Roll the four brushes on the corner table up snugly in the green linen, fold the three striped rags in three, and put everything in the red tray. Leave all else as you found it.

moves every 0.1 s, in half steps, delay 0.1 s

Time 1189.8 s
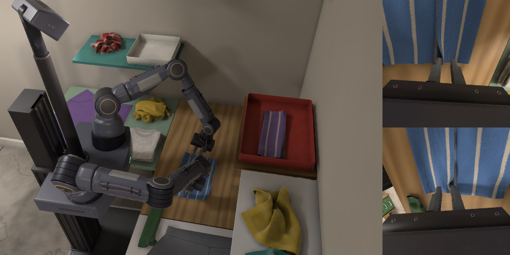C544 R481845495469595507593532481018e462754431 L493845554468595506407468519018e470730580

R517498494497500490500 L517498494498500489500
R517498494497500490500e499502498 L517498494498500489500
R519498496499500491500e500500500 L519496496498500489500
R519498496499500491500e499496503 L520496495499500491500
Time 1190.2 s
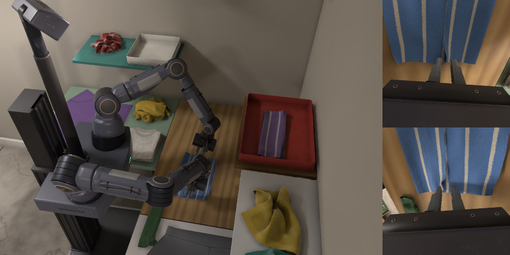C544 R485845494475597505595526480018e462753431 L497845553475597505405474520018e470728580

R517496494498500489503e501492502 L517496494499500491503
R516492495497500488500 L513492494497500488500
R513484494497500488504 L511484495496500486504
R512478497498500485500 L514480496496500486500
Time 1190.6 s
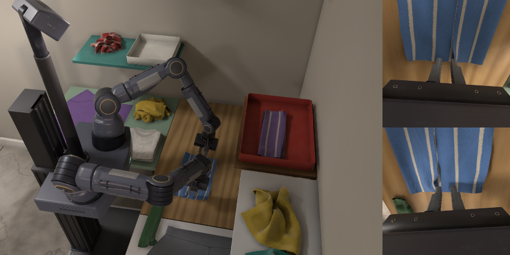C544 R489844493482598504596518480022e462751431 L501844552483598504404482520018e470727580

R516480495498500485503 L516480495497500488507
R522482494497500488500 L522482494497500488500
R528488492497500490504 L528486488498500489503
R537490492498500492500 L533488485498500489500
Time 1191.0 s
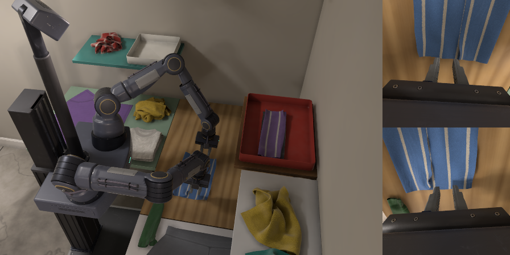C544 R493840492492600502598508479029e462746431 L505840551492600502402492520028e468723581

R540490492499500491503 L534490482499500491503
R537490492498500489500 L534490482499500491500
R531492493498500489500 L528492485498500492500
R519494496e501506502 L516494492499500494500
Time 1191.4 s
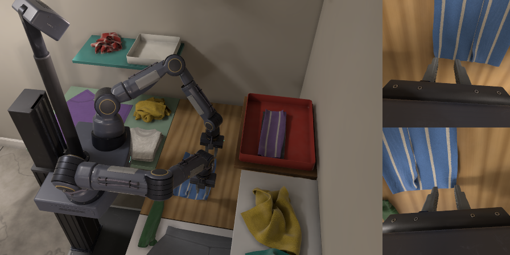C544 R501838491498600500598502479032e462744433 L513838548498600501402498520031e469723579

hold
hold
hold
R498512497 L502512499
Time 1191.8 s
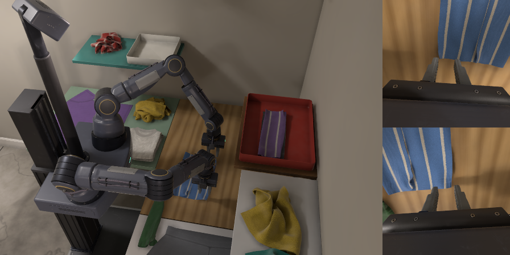C544 R503838490500600500598500479032e462745433 L514838547500600500402500520031e469723578

R500526496501500502500 L506524499501500502500
R501532495 L508530498
R501528495499500503500 L508528498499500503500
R500520496 L503520498
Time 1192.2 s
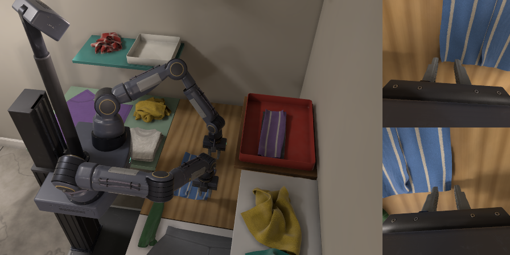C544 R504843490499600500598501479032e463748433 L516843547499600501402499520031e471727577

R498512497 L499514498
R496508498 L497508499
R497510499 L497508499
R497510499 L500508500
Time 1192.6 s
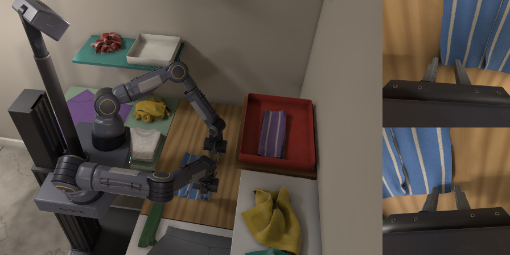C544 R504846489498600500598502479032e463750434 L516846547498600500402498520031e472730577

R499508498 L499510498
R499508498 L497510499
R498508501 L497508499
R498504501
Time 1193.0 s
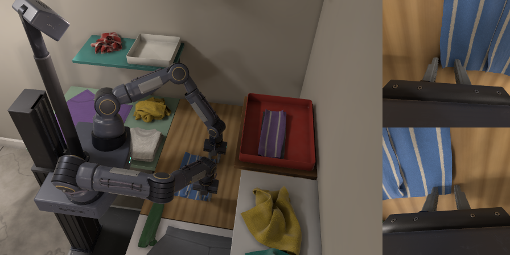C544 R504849489498600500598502479032e463752434 L516849547498600500402498520031e473732576

hold
hold
R497502499502500499497 L497500499500500500497
R496502500 L496500500
R495500499500500500496 L496500500502500499496
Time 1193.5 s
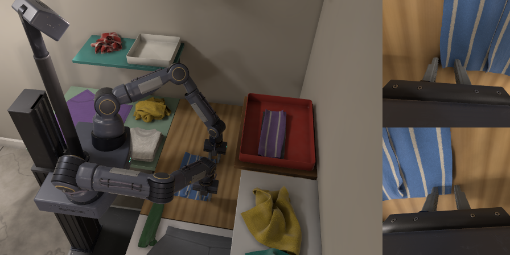C544 R504849489498600501598502480032e463752435 L516849547498600500402498520031e473732576

R493500500 L493500500
R495502499500500500496
R496502500 L494500501500500500496
R496502500500500500496 L494500501
